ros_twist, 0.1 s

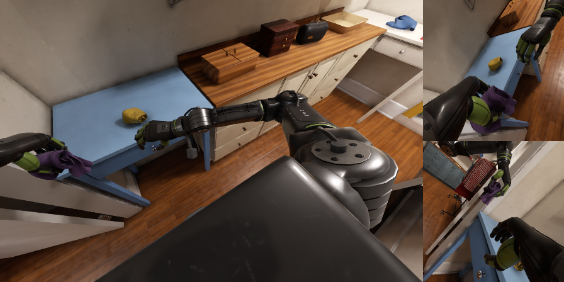R 422 12 195, 29 43 -86, 35 79 51, 38, tips 15 21 124, 21 74 126, 4 73 125, -12 74 121, -27 76 109. L 430 223 288, 0 0 -100, -81 59 0, 15, tips 15 -28 124, 21 -58 126, 4 -59 125, -13 -52 122, -28 -54 109. Base. Camera 81 -37 641, 46 -29 -84, -53 -85 0

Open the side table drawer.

right_twist: {linear: {x: -0.031, y: 0.009, z: -0.048}, angular: {x: 0.27, y: -0.08, z: -0.77}}
right_gripper: {position: 0.038}
right_thumb: {thumb_x: 0.000, thumb_y: 0.000, thumb_z: 0.000}
right_index: {index_x: 0.000, index_y: 0.000, index_z: 0.000}
right_middle: {middle_x: 0.000, middle_y: 0.000, middle_z: 0.000}
right_ring: {ring_x: 0.000, ring_y: 0.000, ring_z: 0.000}
right_little: {little_x: 0.000, little_y: 0.000, little_z: 0.000}
left_twist: {linear: {x: 0.024, y: -0.044, z: -0.025}, angular: {x: 0.00, y: -0.01, z: -0.05}}
left_gripper: {position: 0.012}
left_thumb: {thumb_x: 0.000, thumb_y: 0.000, thumb_z: 0.000}
left_index: {index_x: 0.000, index_y: 0.000, index_z: 0.000}
left_middle: {middle_x: 0.000, middle_y: 0.000, middle_z: 0.000}
left_ring: {ring_x: 0.000, ring_y: 0.000, ring_z: 0.000}
left_little: {little_x: 0.000, little_y: 0.000, little_z: 0.000}
cmd_vel: {linear: {x: 0.000, y: 0.000}, angular: {z: 0.00}}
